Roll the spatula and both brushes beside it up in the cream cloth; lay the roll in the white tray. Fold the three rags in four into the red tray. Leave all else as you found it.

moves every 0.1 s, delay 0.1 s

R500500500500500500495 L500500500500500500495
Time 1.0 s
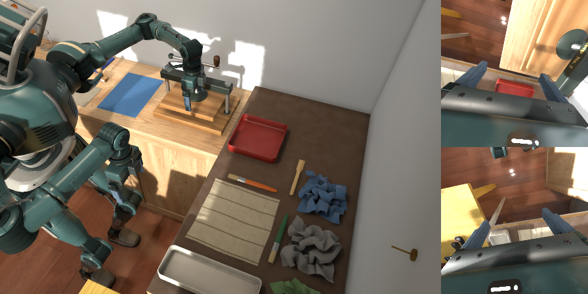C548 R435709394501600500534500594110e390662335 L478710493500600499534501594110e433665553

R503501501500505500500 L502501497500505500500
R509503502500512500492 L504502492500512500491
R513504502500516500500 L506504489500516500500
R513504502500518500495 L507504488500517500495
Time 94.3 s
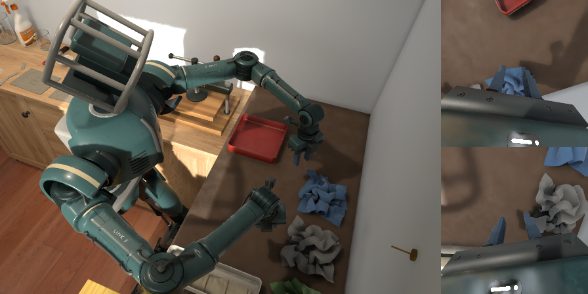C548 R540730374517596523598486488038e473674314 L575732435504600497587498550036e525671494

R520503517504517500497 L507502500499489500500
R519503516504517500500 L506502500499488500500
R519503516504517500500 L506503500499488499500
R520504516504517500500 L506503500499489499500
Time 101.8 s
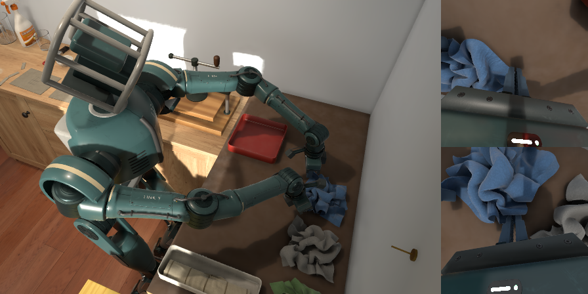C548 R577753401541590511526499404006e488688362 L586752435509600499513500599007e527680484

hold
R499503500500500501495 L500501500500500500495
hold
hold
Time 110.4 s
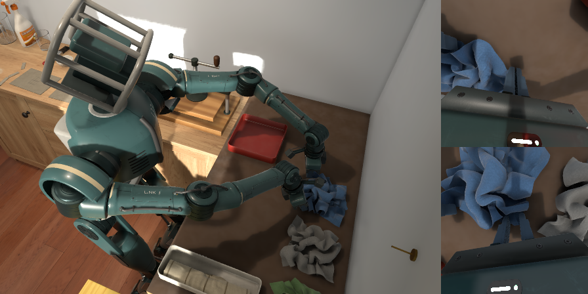C548 R576753403542591501504499400020e488687367 L585752435509600499513500599002e527680484

R500505499499500500495
hold
hold
hold
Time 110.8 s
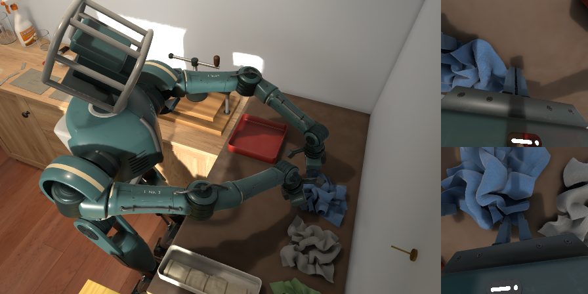C548 R576753403543590501504499400016e488687368 L585752435509600499513500599002e527680484

R499506498500500501494
hold
hold
hold
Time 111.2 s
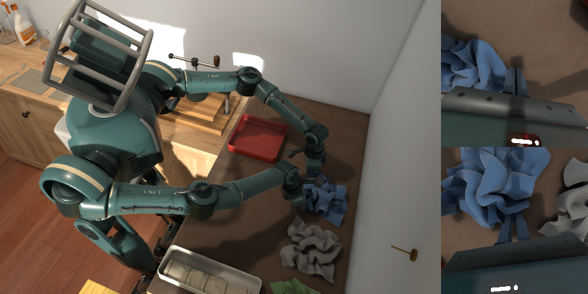C548 R576753403543590501504499400011e488687367 L585752435509600499513500599002e527680484

R500505498500500501497
hold
hold
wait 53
R498498498500501500500 L500494500499501498500
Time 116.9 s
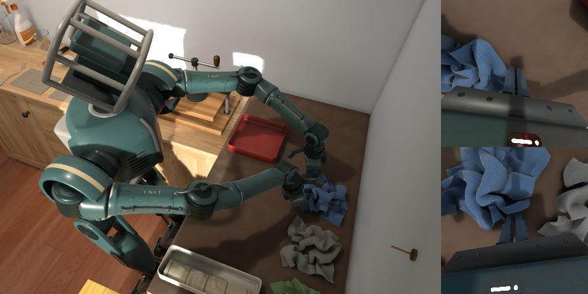C548 R576753403542591501504499400007e488687368 L585752435509600499513500599002e527680484

R498490498500502500500 L500487500499502497500
R497482498499502499495 L499482501499502496500
R496479500500502499500 L496482502499502496500
R495478498500502499500 L496481503499502496500
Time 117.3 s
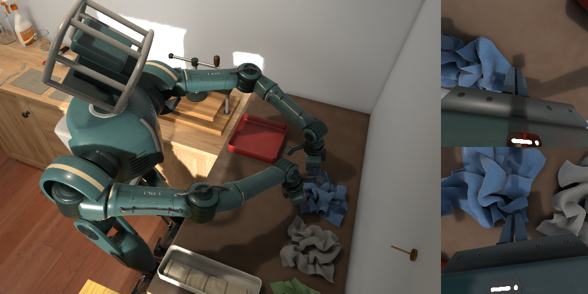C548 R575748402543590500501499400000e489683362 L585746435514599497515500599002e526676490

R494479499500502500500 L496481503499502496500
R496487499 L497488502
hold
R500501500500500500500
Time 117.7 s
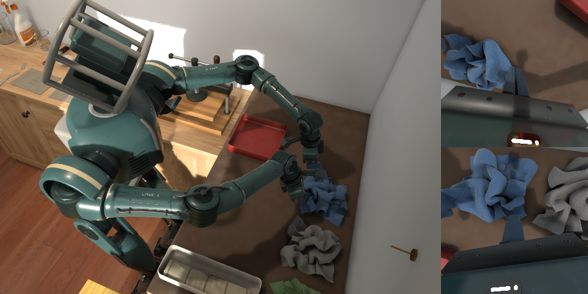C548 R574741402544590499499499400000e490680359 L584740436518598496518501598002e525674494

hold
hold
R501505500500500500510 L500500500
R502510499500501500519
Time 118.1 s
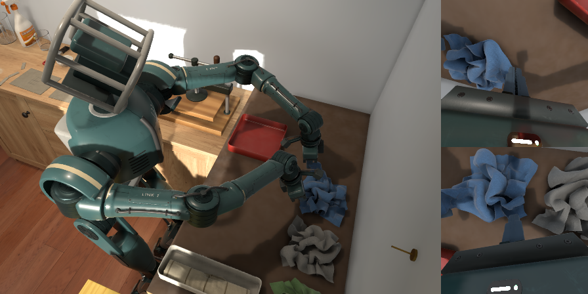C548 R574741402544590499499499400000e490680359 L584740436518598496518501598002e525674494

R503512500
R503512500500501500519
R503512500500501500500
R504512499500502500504
